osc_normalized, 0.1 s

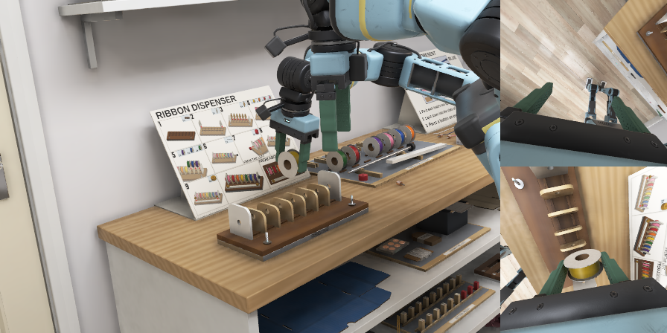R 581 -143 148, 17 -11 -98, 85 -49 20, 62. L 393 284 319, 0 0 -100, 0 -100 0, 110. Base. Camera 240 1131 523, 32 -91 -28, -95 -30 -8

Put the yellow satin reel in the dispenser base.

[0.009, 0.042, 0.004, 0.000, 0.000, 0.000, 0.09, 0.000, 0.000, 0.000, 0.000, 0.000, 0.000, -1.00, 0.000, 0.000, 0.000]
